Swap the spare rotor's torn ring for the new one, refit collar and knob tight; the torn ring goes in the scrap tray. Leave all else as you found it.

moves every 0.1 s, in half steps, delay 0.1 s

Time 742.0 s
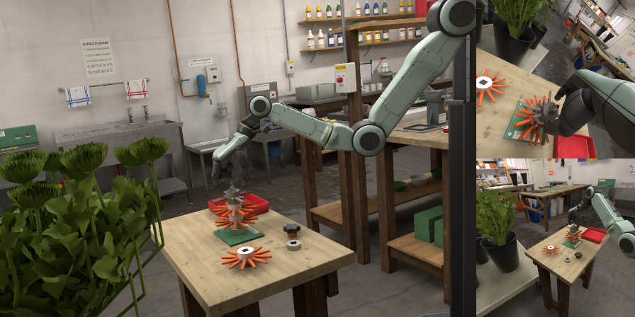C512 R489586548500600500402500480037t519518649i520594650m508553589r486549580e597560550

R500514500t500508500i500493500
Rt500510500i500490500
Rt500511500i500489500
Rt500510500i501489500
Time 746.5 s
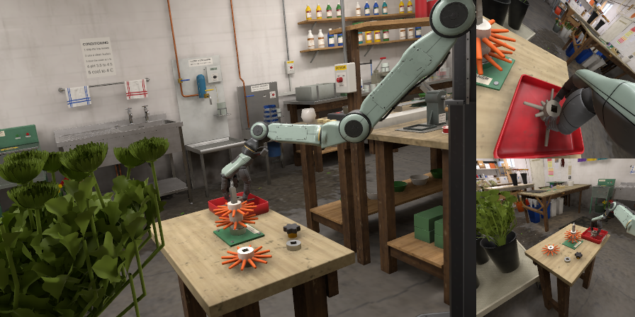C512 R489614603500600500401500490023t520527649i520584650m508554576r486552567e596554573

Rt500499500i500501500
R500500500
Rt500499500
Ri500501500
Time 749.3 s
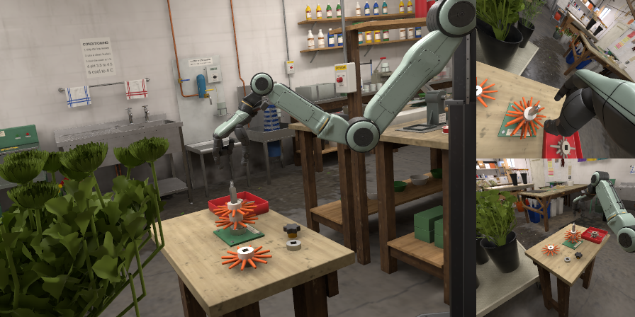C512 R492568548500600500400500491034t519520649i519593650m508552589r487548580e593558549

R505500391
R505500393
R507502393
R507504391
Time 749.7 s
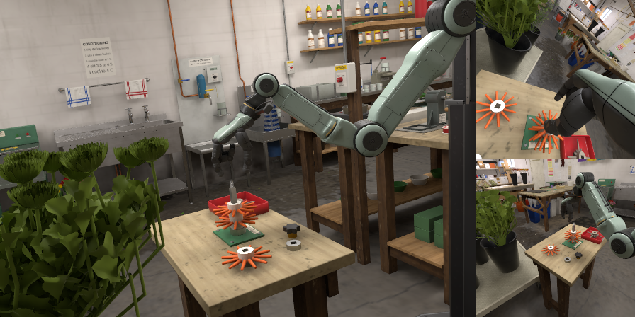C512 R493568524500600500400500491034t519520649i519593650m508552589r487548580e594559537

R505514395
R505530399
R504554416
R504578438
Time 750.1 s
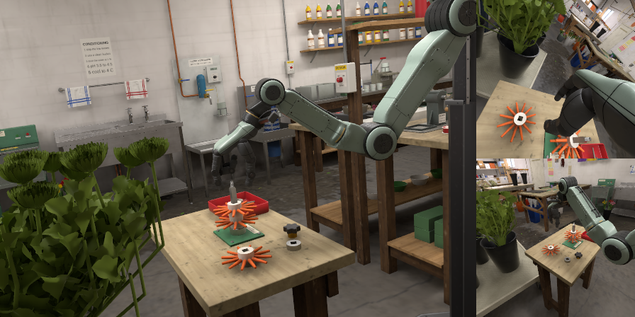C512 R494573504500600500400500491034t519520649i520593650m508552589r487548580e596559529

R501596462
R501606482
R500604496
R500600502
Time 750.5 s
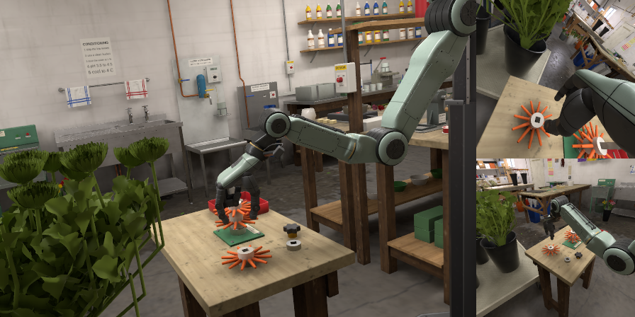C512 R495598496501600500400501491034t519519649i520593650m508552589r487548580e603564526

R500580504
R500556504
R500528504
R500510502
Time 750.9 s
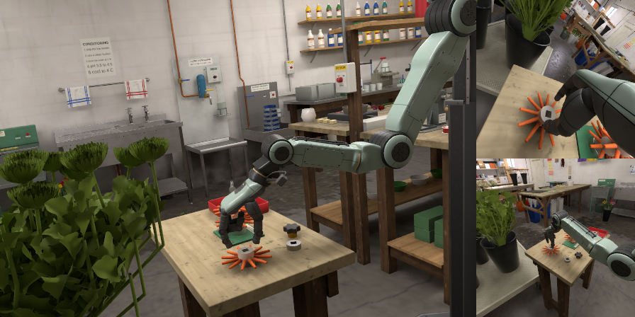C512 R495611497500600500400500491034t519519649i520593650m508552589r487548580e606566527

R500502502
hold
hold
R502508502
R506520502500502500500t500501500i500499500
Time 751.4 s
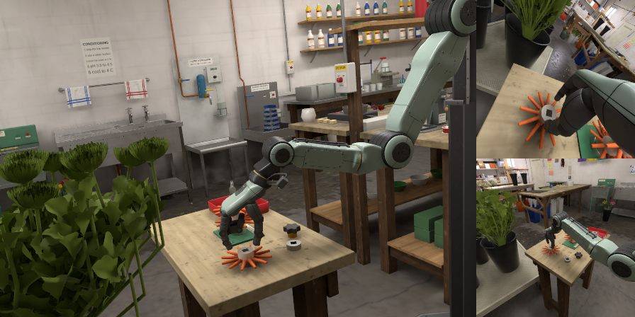C512 R495611497500600500400500491034t519519649i520593650m508552589r487548580e606566527

R508526501t500502500i500498500
R504524500t501507499i501493499m500500498r500500499
R500516500t500502500i500497500m500500501r500500501
Rt500499500i500501500m500500501
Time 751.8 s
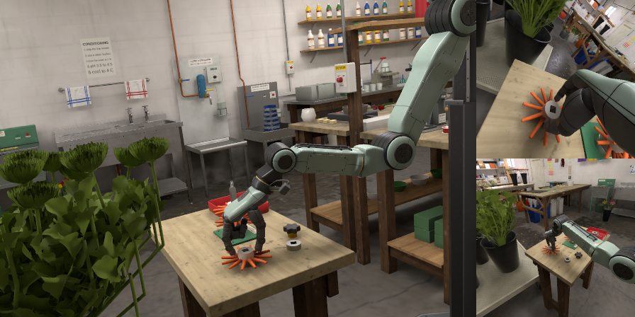C512 R496616497500600500400500492030t519522648i520590650m508552589r487548579e608567528

Rr500500501
hold
Ri499500500
R500500500t500504500i499496500
Rt500505500i500495500
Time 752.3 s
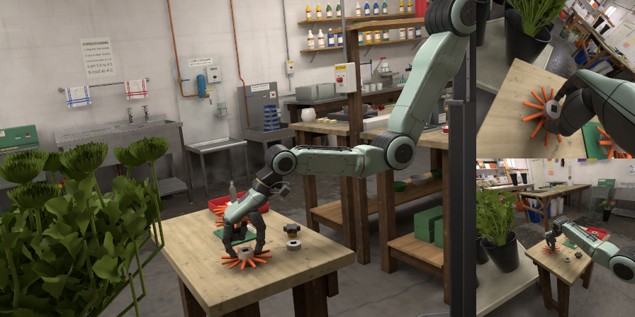C512 R496617497500600500400500492031t519521648i519591650m508552590r487548580e608567528

Ri500494500
Rt500504500i501494500
Rt500499500i501495500
Rt500502500r500500499
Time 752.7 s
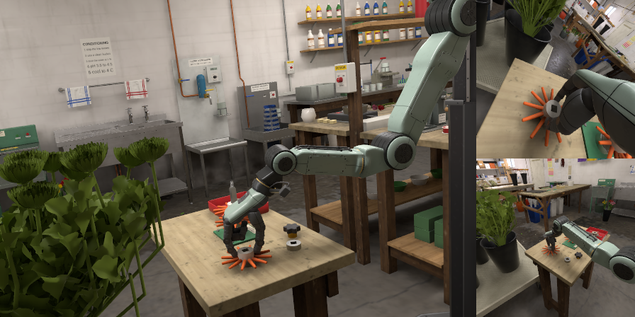C512 R496617497500600500400500492024t519525649i520585650m508552590r487548580e608567528

Rt501510499i501490498m500500497r500500497
Rt502518496i502485496m500499496r500500496
R500488500t502519496i502484496m500500496r500500496
R500468500500498500500t501519496i502482496m500500496r500500496
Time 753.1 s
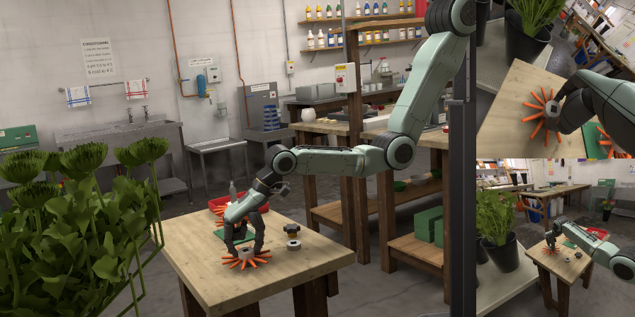C512 R496616497500600500400500492022t520527648i520583650m508552586r487549577e608567528

R500438500m500500496r500500497
R500412500500498500500t501516497i502484497m500500496r500500497
R498396500500496500500t501518496i502483495m500500496r500501497
R498392502502496500500t502519496i503482495m500500496r500501497
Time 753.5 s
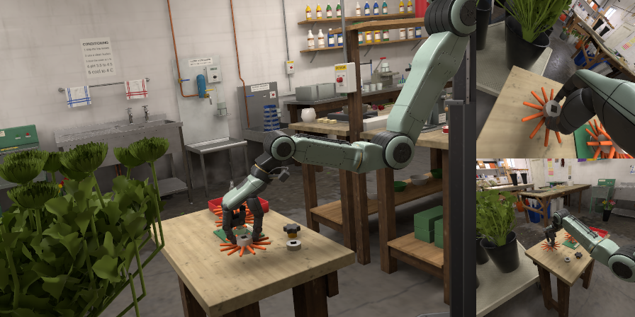C512 R496601497499600499400499490022t520527649i520583650m508552581r487549573e605565527

R499394512502496498500m500500496r500501497
R498394524500496498500m500501497r500501497
R493404547500494498500
R491420569500494498500
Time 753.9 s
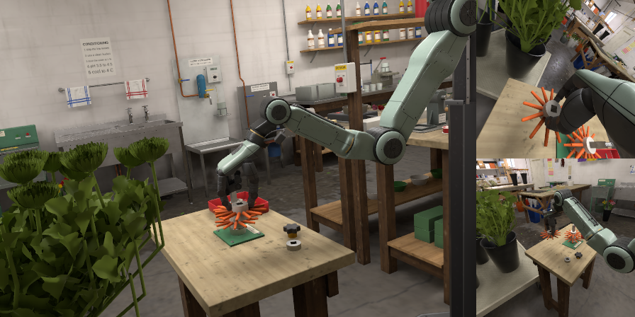C512 R495578501499600500401499487022t520527649i520583650m508553577r486550569e598561528

R488444589500496500500m500501499r500501499
R487466601500496500500
R487484605500496498500
R487494607500496498500
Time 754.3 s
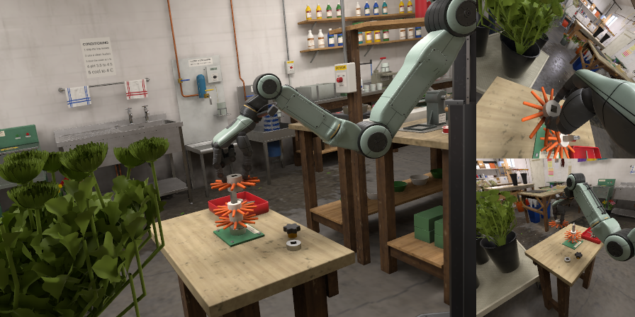C512 R492568521500600500401500483023t520527649i520583650m508554576r486551567e593558538

R487500603500496500500
R487500597
R491504575502498500500
R495510544
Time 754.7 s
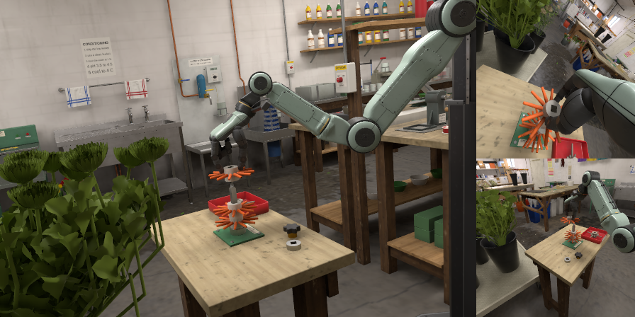C512 R490568543500600500402500481023t520527649i520583650m508554576r486551567e591556549

R497510520
R500504506
R500502500
R500500500
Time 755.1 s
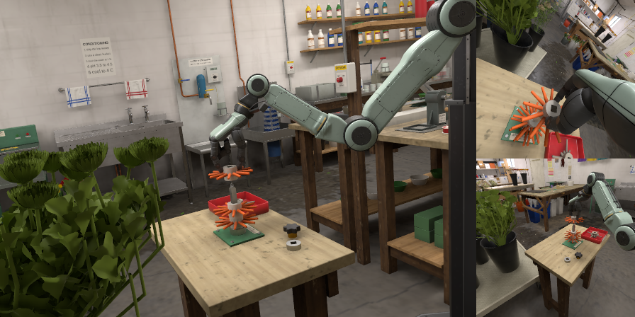C512 R489569548500600500402500480023t520527649i520583650m508554576r486551567e591556550

hold
hold
hold
R500508500
R500520500498498500500
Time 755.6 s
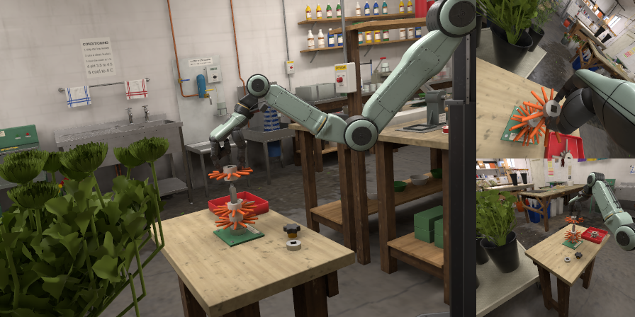C512 R489570548500600500402500481023t520527649i520583650m508554576r486551567e591556550

R500526500
R500526500
R500524500
R502526500
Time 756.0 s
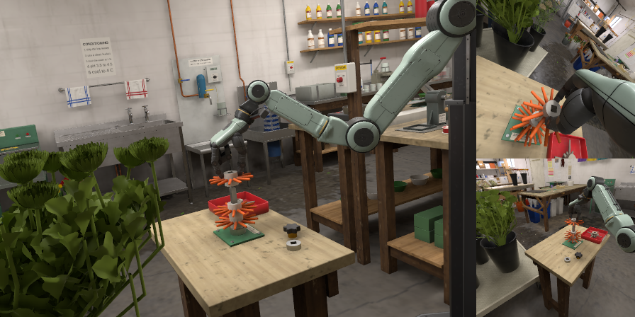C512 R489575548500600500402500480023t520527649i520583650m508554576r486551567e593558550

R500530500
R500534500
R500538500
R502538500
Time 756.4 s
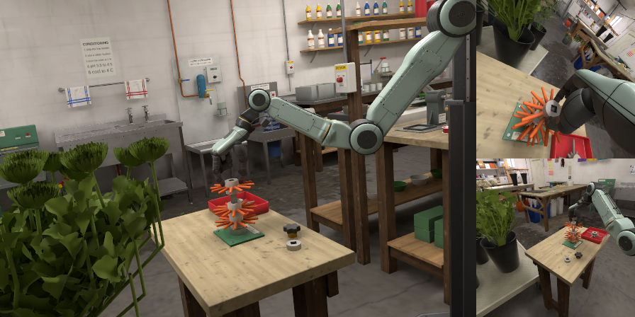C512 R489583548500600500402500480023t520527649i520583650m508554576r486551567e596560550

R500530500
R500522500t501514497i501487497
R502514500t500505499i500495499
Rt500499500i500501500
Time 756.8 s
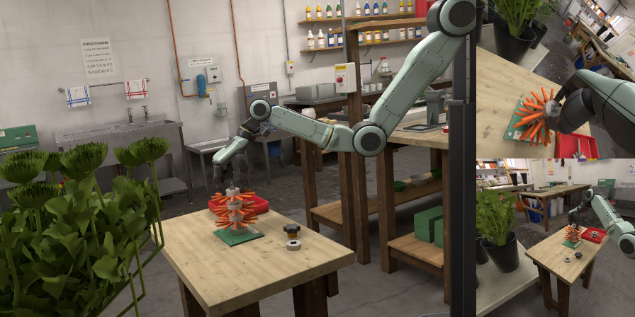C512 R489589548500600500402500480023t520526649i520583650m508554576r486551567e598561549

hold
Rt500499500
Rt500499500i500501500
Rt500497500i500502500
Rt500493500i500508500m500499504r500499503
Rt500498500i500503500m500499507r500498506
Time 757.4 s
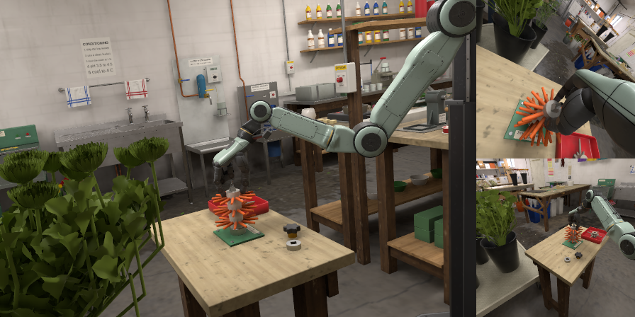C512 R489589548500600500402500480028t520523649i520587650m508554576r486551567e598561549

Rt500499500i500502500m500499507r500499506
Ri500501500m500500507r500499506
R500482498t500498500i500503500m500500506r500499505
R500460498m500500505r500499505
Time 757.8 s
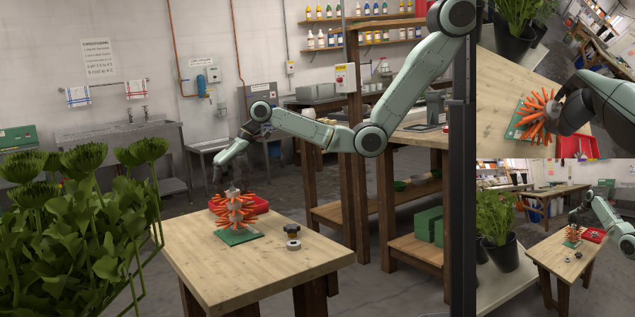C512 R489589548500600500402500480032t520521649i520591650m508553585r487549575e597561549

R500438498
R504424496
R529438478m500500501
R557466452
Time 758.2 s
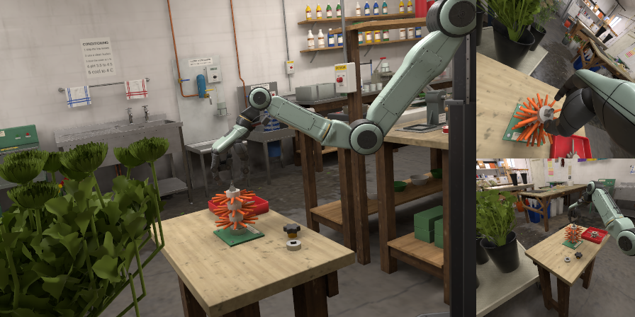C512 R490575547500600500402499480034t520519649i520593650m508553589r487548579e595559549

R576492435
R581504430
R583512430
R583516430500498498500
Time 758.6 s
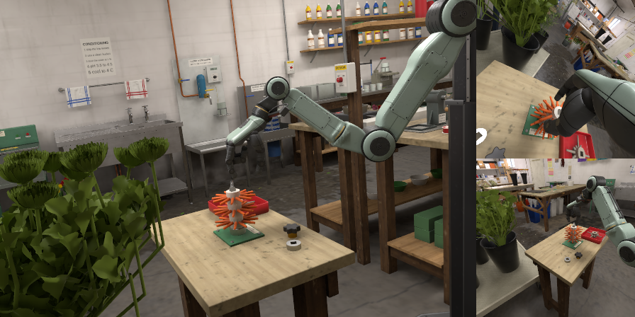C512 R506573533499600500402499480035t520519649i520593650m508552590r487548579e607568542

R581528430
R578542435
R566564445
R549582459
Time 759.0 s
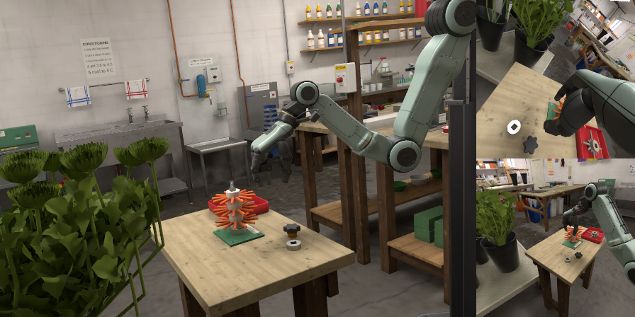C512 R524580518499600500402499479035t520519649i520593650m508552590r487548579e623575537

R530598474
R515606487
R506604496
R502598500
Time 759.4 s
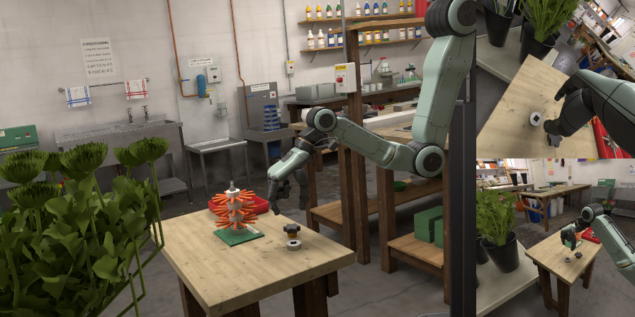C512 R530602513500600500402500479035t520519649i520593650m508552590r487548579e637579538

R500576500
R500550500
R500526502
R500510502
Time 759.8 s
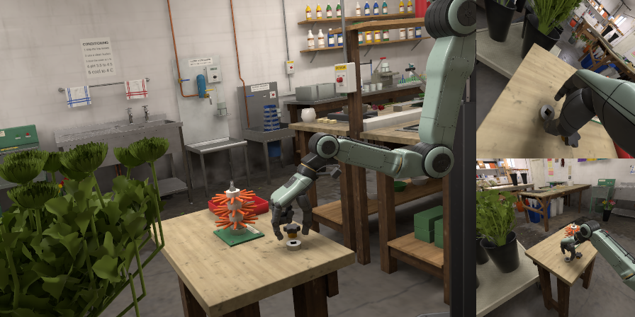C512 R530617513500600500402500479035t520519649i520593650m508552590r487548579e641580539

hold
hold
R500510500
R500522498t500502500i500498500
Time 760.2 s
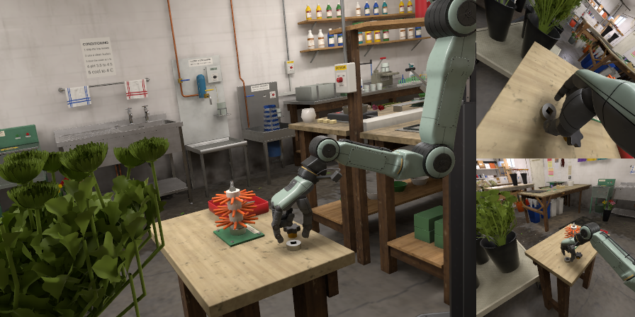C512 R530617514500600500402500479035t520519649i520593650m508552590r487548579e641580539

R500524498
R498518500t500507499i500493499m500500498r500500499
R500512500t500502500i500498500m499500500r500500501
Rt500504500i500495500r501500500
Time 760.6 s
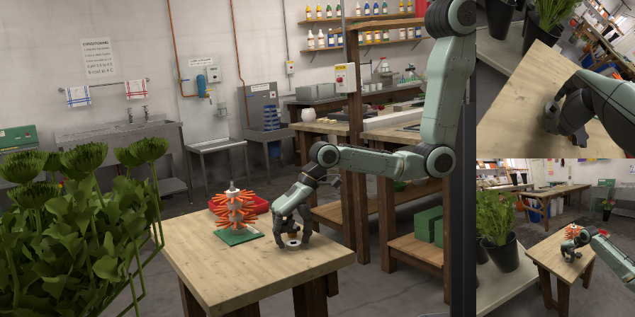C512 R530622513500600500402500479028t520523648i520589650m508552589r487549579e642580539

Rt500499500i500501500m500500501r500500501
Rt500499500
Rt499500500i500498500
Rt500504500i500496500
hold
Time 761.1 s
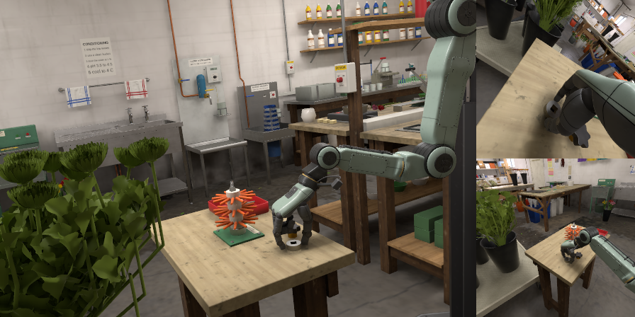C512 R530622513500600500402500479027t519524648i520588650m508552589r487548580e642580539

Rt500504500i500496500
Rt500499500i500496500
Ri499500500
Rt500505499i500495499m500500499r500500499
Rt501512498i501490498m500500496r500500496
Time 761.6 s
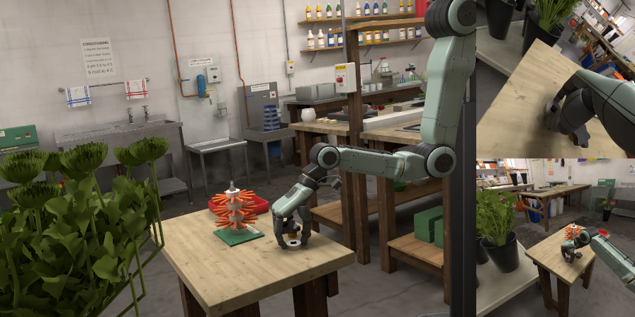C512 R530622513500600500402500479023t519526648i520584650m508552589r487548580e642580539

R500496500500498500500t501516497i502485497
R500478500500496500500m500500496r500500496
R498454500500494500500t501515497m500500496r500500497
R500428500500490500500m500500496r500500497
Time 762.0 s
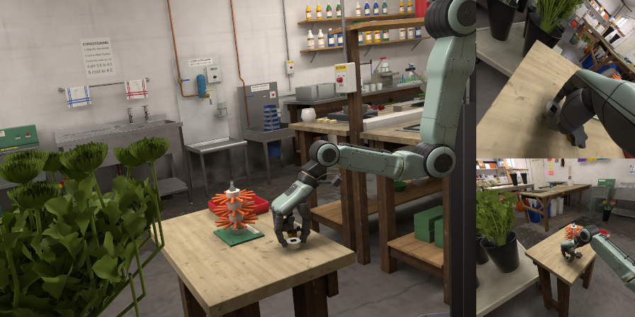C512 R530617513500600500403500476021t519528648i520583650m508553584r487549575e640580539

R500406502500488500500m500500496r500501497
R498394502500486500500i502485496m500500496r500501497
R492390507500484500500
R481394515500484498500m500500497r500501497
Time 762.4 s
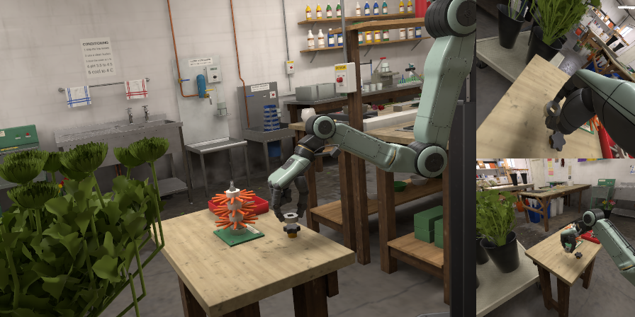C512 R529595514499600500406499466021t519528648i520582650m508553579r487550571e632578539

R468400526500482498500
R451414541500480498500i502486497m500501498r500501498
R438432554500480498500r500501498
R426454563500482500500
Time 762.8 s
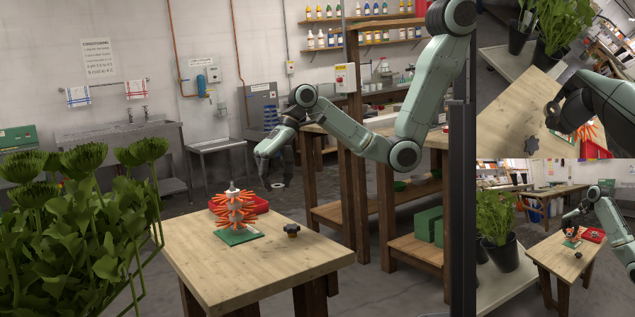C512 R519577522500600500412500453021t520528648i520583650m508553576r487551568e612571542

R420472568500484500500
R419486570500486500500
R419494570500486502500
R422500565500486502500
